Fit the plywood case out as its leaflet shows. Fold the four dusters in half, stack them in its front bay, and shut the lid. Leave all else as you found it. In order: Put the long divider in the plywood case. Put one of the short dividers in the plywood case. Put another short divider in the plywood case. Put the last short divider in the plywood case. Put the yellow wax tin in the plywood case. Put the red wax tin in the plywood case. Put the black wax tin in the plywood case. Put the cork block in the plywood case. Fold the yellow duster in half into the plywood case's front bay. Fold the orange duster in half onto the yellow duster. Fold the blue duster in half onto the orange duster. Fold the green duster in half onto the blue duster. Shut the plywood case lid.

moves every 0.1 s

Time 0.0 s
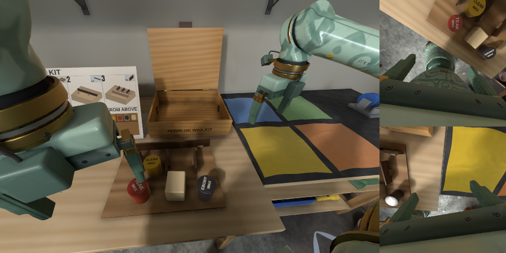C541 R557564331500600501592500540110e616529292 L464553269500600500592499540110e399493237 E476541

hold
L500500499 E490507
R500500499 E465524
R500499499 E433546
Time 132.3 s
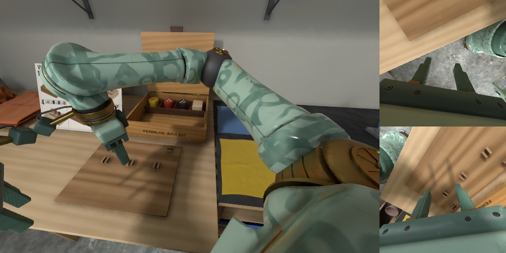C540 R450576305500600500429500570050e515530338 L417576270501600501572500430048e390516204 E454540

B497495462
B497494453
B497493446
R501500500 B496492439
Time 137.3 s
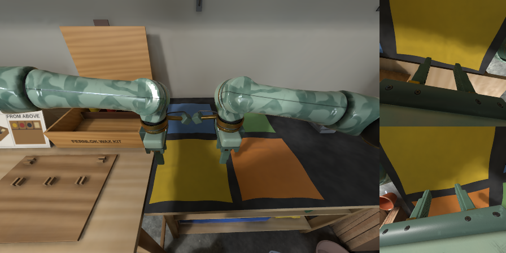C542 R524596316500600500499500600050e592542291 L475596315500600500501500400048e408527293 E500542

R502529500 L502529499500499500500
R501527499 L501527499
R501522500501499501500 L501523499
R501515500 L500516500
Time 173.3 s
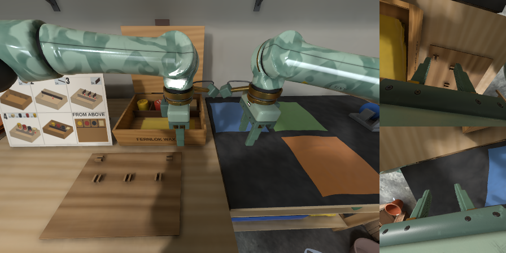C542 R540575318499600500498500600050e604530283 L491575317500600500501500400050e424515294 E500542

B500443500
B500440500
B500437500
B500436501
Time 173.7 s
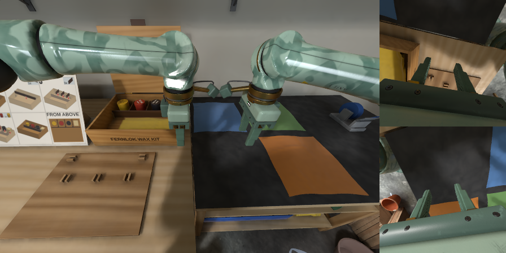C542 R540575318499600500498500600050e604530283 L491575317500600500501500400050e424515294 E500542

B499435501
B499435500
B500436500
B500437500
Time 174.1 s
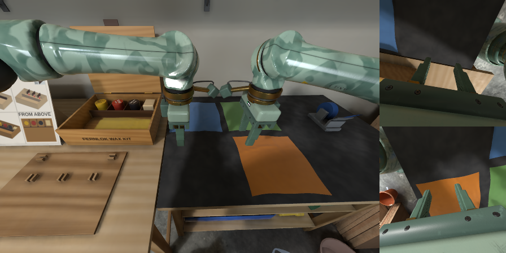C542 R540575318499600500498500600050e603530283 L491575317500600500501500400050e424515294 E500542

B500439500
B500441500
B500444500
B500447501
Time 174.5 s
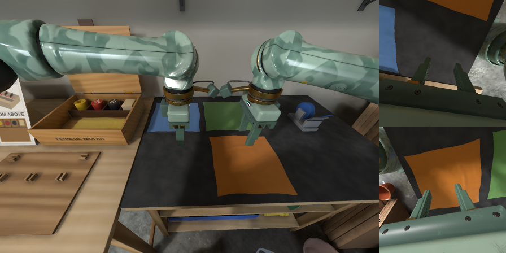C542 R540575318499600500498500600050e604530283 L491575317500600500502500400050e424515294 E500542

B500452500
B500457500
B500462500
B500467500
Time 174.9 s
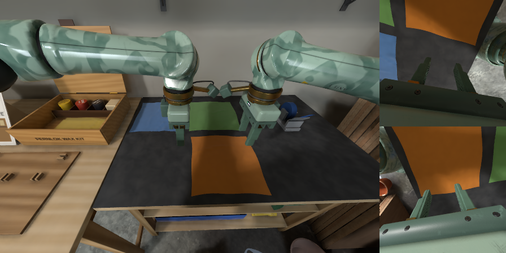C542 R540575318499600500498500600050e603530283 L491575317499600500502500400050e424515294 E500542

B500473500
B500479500
B500485500
B500491500
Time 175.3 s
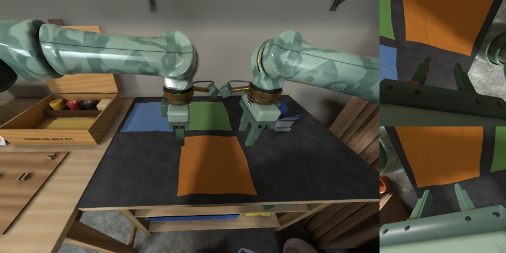C542 R540575318499600500498500600050e603530283 L491575317499600500502500400050e424515294 E500542

hold
hold
hold
hold
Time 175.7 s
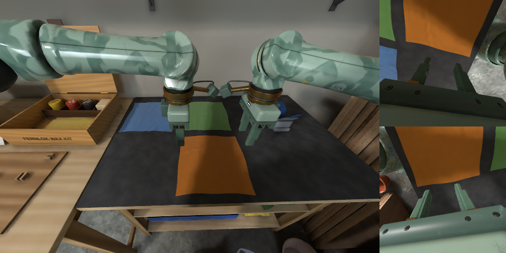C542 R540575318499600500498500600050e604530283 L491575317500600500502500400050e424515294 E500542

hold
R500503500 L500503500
R501507500 L501507500
R502513501 L502514501
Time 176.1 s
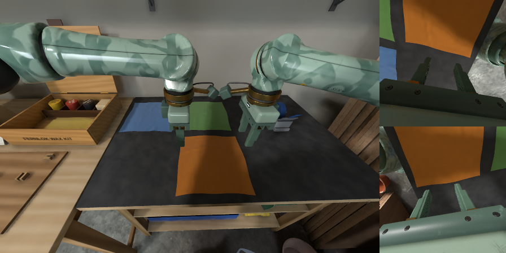C542 R540577318499600500498500600050e604531283 L491576318500600500502500400050e424516294 E500542

R503519502 L503520501
R504525502 L504526502
R505528502500501500500 L505529502500501500500
R505529503 L505530502
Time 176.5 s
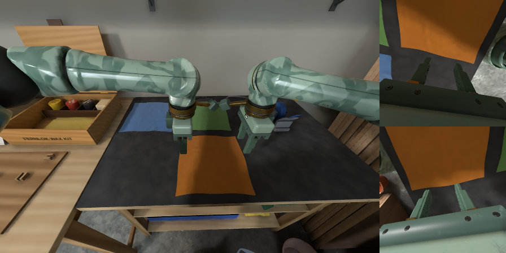C542 R542588319499600500499500600050e605538283 L493587319499600500501500400050e426523297 E500542

R505529503 L504530502
R504530502 L504530502500501499500
R503530502 L503529501
R502527501 L502526500
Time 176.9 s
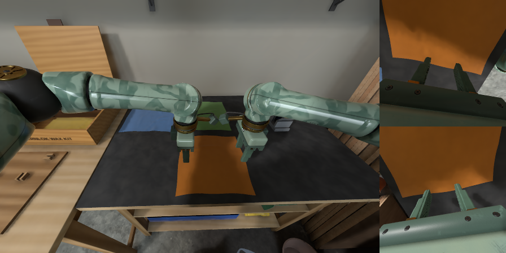C542 R544601321500600500499500600050e606547283 L494601320500600499500499400050e428532299 E500542

R500522500 L501522500
R500515499 L500515500
R500509499 L500509499
R500504499 L500504499
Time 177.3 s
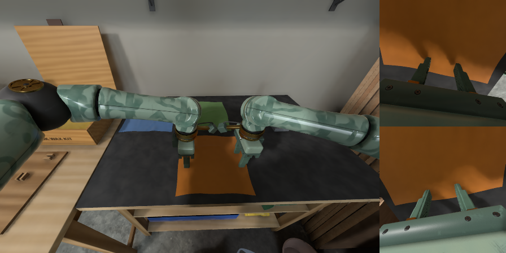C542 R544609321500600500499500600050e606551282 L495608320500600499500499400050e429537299 E500542

hold
hold
hold
R500500500
R500501500 L500501499
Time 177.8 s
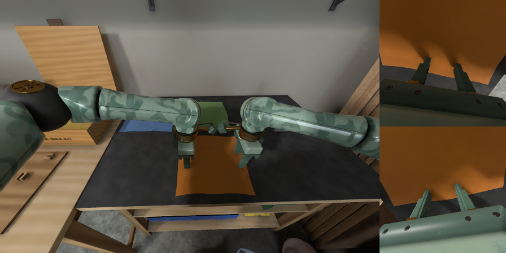C542 R544609321500600500499500600050e606552282 L495609320500600500500500400050e428537299 E500542

R500502499 L500502499
R500503499 L500502500
R500503499 L500502500
R500502500 L500503499
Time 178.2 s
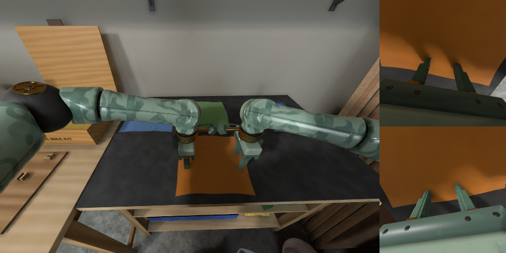C542 R544611321500600500499500600050e606553282 L495610320500600500500500400050e429538299 E500542

R500503500500500500497 L499503499
L499503499500500500500
R500503499500500500494 L500503499500500500491
hold
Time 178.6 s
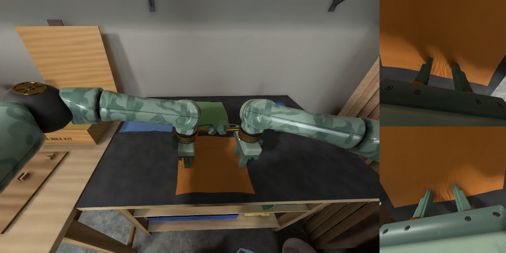C542 R544611321500600501499499600042e606553282 L495610320500600500500500400041e428538300 E500542

R500502500
L499502500
R500502500500500500493 L499502500500500500494
hold
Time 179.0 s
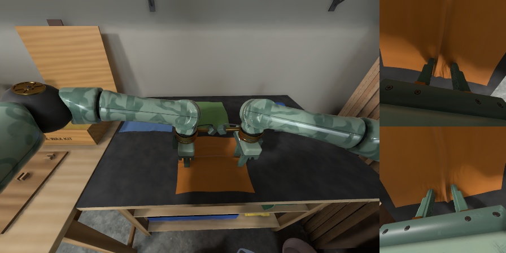C542 R544611321500600500499500600035e606553282 L495610320500600500500500400036e428538300 E500542

R500503500
hold
R500502500500500500493 L500503500500500500493
hold
hold
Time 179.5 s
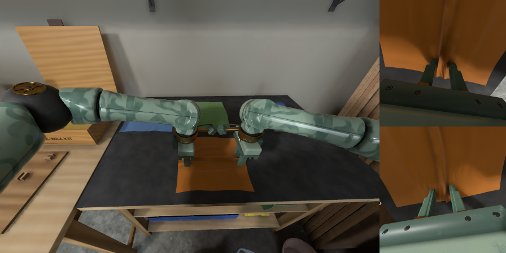C542 R544611321500600500499500600029e606553282 L495610320501600500500500400029e428538300 E500542

R500503500 L499502500
R500503500500500500493 L499502500500500500492
hold
hold
R500502500 L500503500
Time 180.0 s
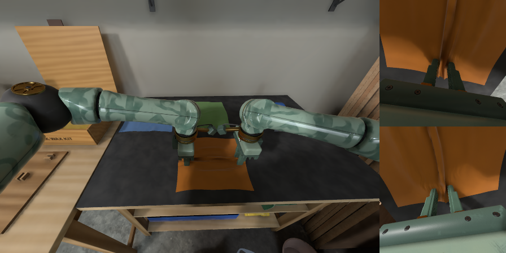C542 R544611321500600500499500600022e606553282 L495610320501600500500500400022e428538300 E500542

R500502500500500500490 L500503500500500501492
hold
R500503500 L499502500
hold
R500503500500500500493 L500502500500500500493
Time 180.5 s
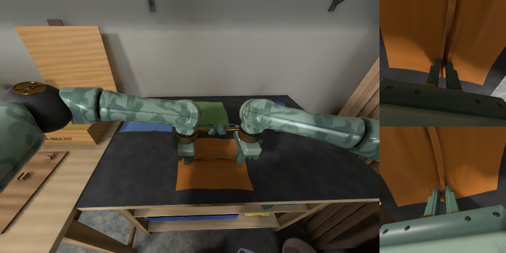C542 R544611321500600500499500600013e606553283 L495610320500600500500500400014e428538300 E500542

R500503500500500500493 L500503500500500500493
hold
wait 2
R500502500499500500490 L500502500
hold
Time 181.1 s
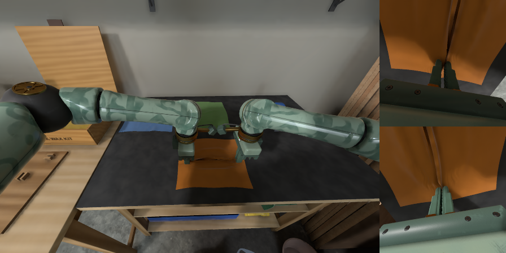C542 R544611321500600500499500600002e606553283 L495610320500600500500500400008e429538300 E500542

R501503499
L499503500
hold
hold
L499502500
hold
L500503500
hold
hold
L499502500
hold
hold
L500503500
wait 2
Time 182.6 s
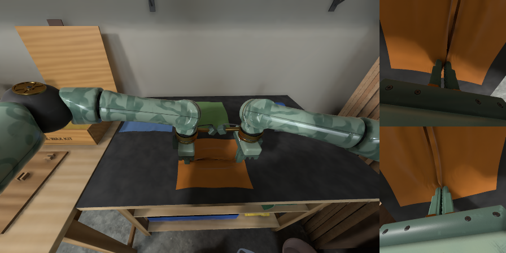C542 R544611321500600500499500600002e606553282 L495610320500600500500500400008e428538300 E500542

hold
L499502500
hold
hold
L500503500
hold
hold
hold
L499502500
hold
hold
L500503500
hold
hold
hold
L499502500
hold
hold
L500503500
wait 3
L499502500
hold
hold
L500503500
hold
hold
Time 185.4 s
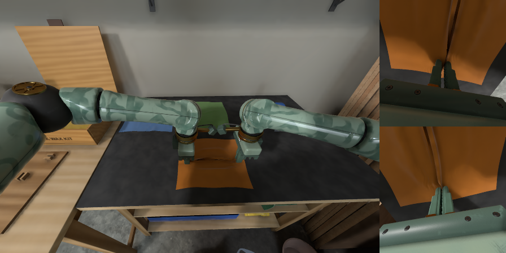C542 R544611321500600500499500600002e606553282 L495610320500600500500500400008e428538300 E500542

hold
L499502500
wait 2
R501502500 L500501500
R501501500 L500499500
R501497499 L499496500
R501494499 L499494500500499500500
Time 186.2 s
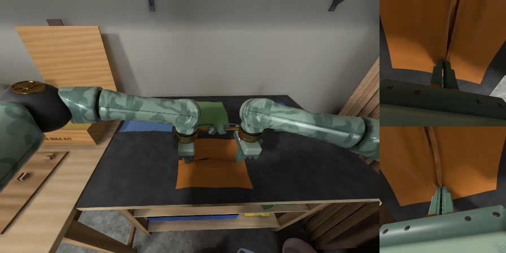C542 R544610321500600500499500600002e606552282 L495609320500600500500500400005e428537299 E500542

R500491500 L500492500500499500495
R500490500 L500490500500499500500
R500491500500499500500 L500491500
R500492499 L500492499
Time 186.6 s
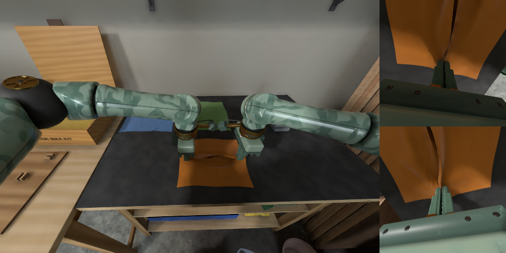C542 R544606321500600500499500600002e606550282 L495606320500600500502500400002e428535299 E500542

R500493499 L500494499
L500496500
R500498500 L500498500
hold
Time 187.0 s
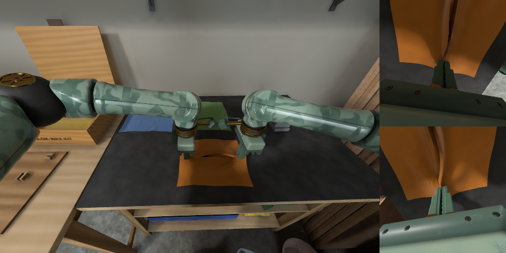C542 R544605321500600500499500600002e606549282 L495604320500600500502500400002e428534299 E500542

hold
hold
R499498499 L500497499
R499494499 L500494500
R500489499 L500489500
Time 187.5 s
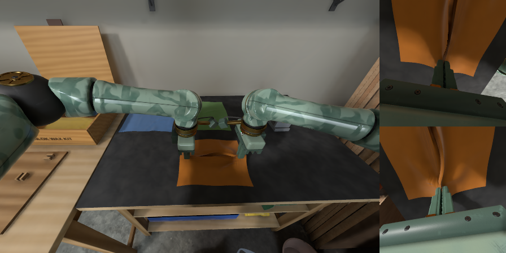C542 R544603321500600500498500600002e606548283 L495603320500600500501500400002e428533299 E500542

R500484499 L500484500
R500478499 L500479499
R500475499500500499500 L500474500500500501500
R499473499 L500472500
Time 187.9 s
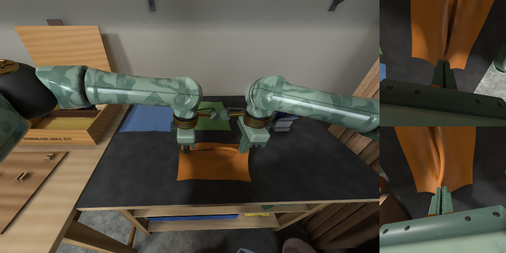C542 R544595321500600500499500600002e606543283 L495594320500600500501500400002e428527298 E500542

R499472499 L500472500
R499471500 L500472500
R499471501500501500500 L499472501
R497472503 L497472504
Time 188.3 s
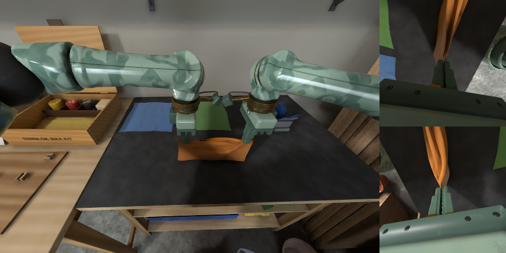C542 R543582321500600500499500600002e605534283 L495581320500600500501500400002e428520296 E500542

R495474505 L495473507
R492476510502500500500 L493475511501501501500
R490478514504500500500 L490478515503501501500
R488482518504500500500 L488482518504500500500
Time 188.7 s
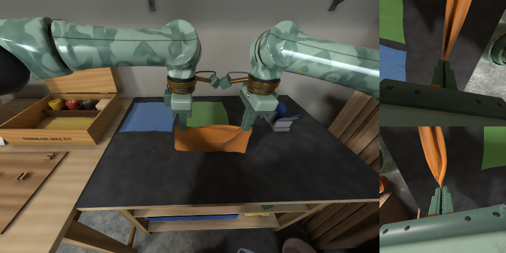C542 R540571325500600502499498600002e601528285 L492570325499600502500502400002e427515294 E500542

R486485520505501500500 L486485520505500500500
R485486521505501500500 L485487522505500500500
R486487521505500500500 L486487522504500500500
R486487521504500500500 L486487522504501500500
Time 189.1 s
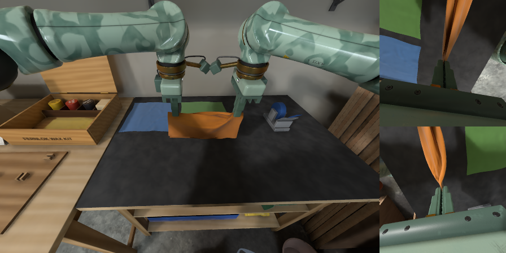C542 R534565334501600508500492600002e593525289 L486564335500600508500508400002e424514293 E500542

R485487521504500500500 L486487522505501500500
R485488521505500500500 L485488521505500500500
R487488520505501500500 L486488520504500500500
R489489517504501500500 L489489517503500501500
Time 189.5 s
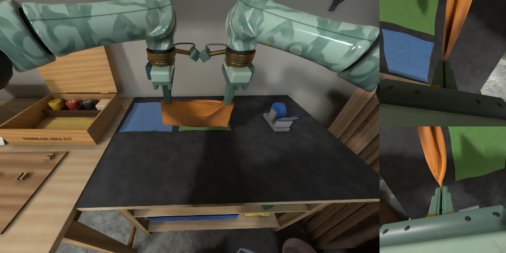C542 R528560344501599514501486599002e583523292 L479559344500599514500514401002e423514293 E500542

R491492513503500500500 L492492513503500501500
R494494508 L494494509
R496496505502500500500 L496496505
L498498501501500500500
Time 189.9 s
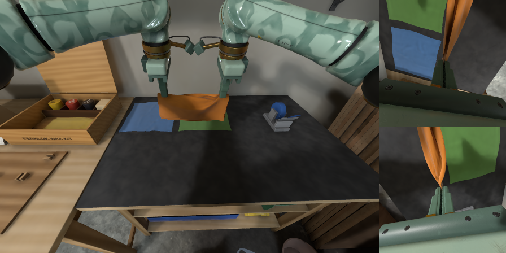C542 R525557348501599517501483599002e579522293 L476557349499599516499516401002e423514293 E500542

hold
hold
hold
hold
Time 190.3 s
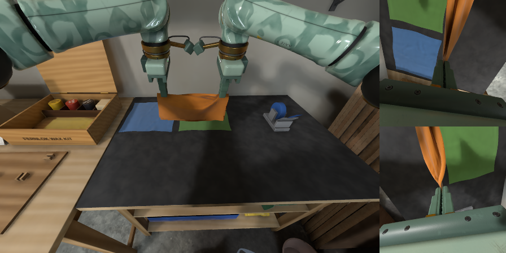C542 R525557348501598518501482598002e579522294 L476557349499599517499517401002e423514293 E500542

hold
hold
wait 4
B500503500
B500509500
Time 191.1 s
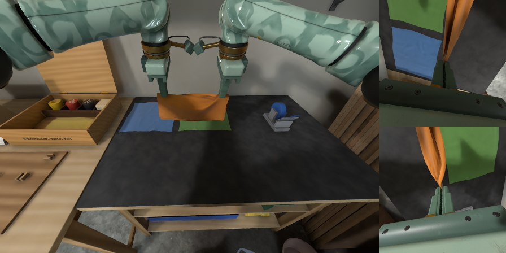C542 R525557348501598518501482598002e578522294 L476557349499599517499517401002e422514293 E500542

L499499500 B500517500
B500524500
B500531500
B500537500
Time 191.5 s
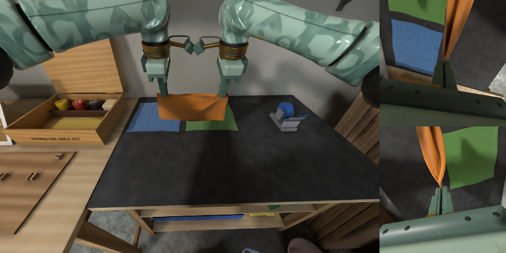C542 R525557348501598517501482598002e578522294 L476556349499599517499517401002e423514293 E500542

B500543499
B500548499
B500553499
B500558500
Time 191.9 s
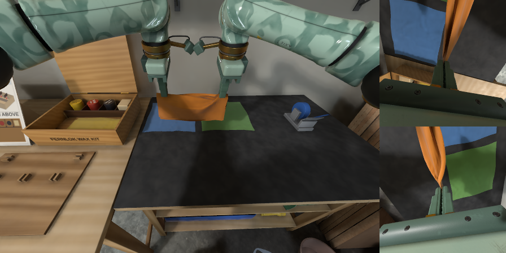C542 R525557348501598518501482598002e578522294 L476556349499599517499517401002e423514293 E500542

B500562500
B500564500
B501566499
B501568499
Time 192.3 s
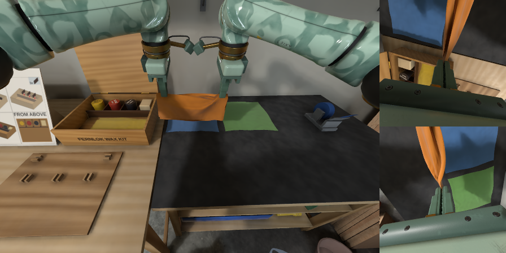C542 R525557348501598518501482598002e579522294 L476556349499599517499517401002e423514293 E500542

B500568499
B500568500
B500568500
B500567499
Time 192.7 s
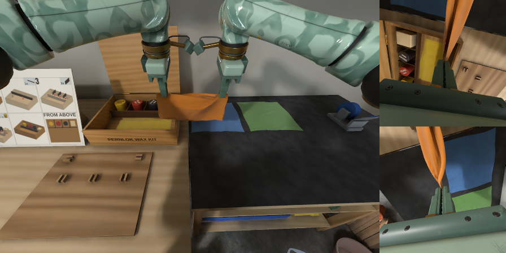C542 R525557348501598518501482598002e578522294 L476556349499599517499517401002e423514293 E500542

B500563499
B500560500
B500557500
B500553499
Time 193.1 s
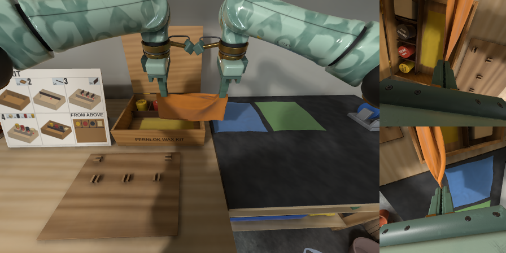C542 R525557348501598518501482598002e579522294 L476556349499599517499517401002e423514293 E500542

B500547499
B500541500
B500535500
B500529500
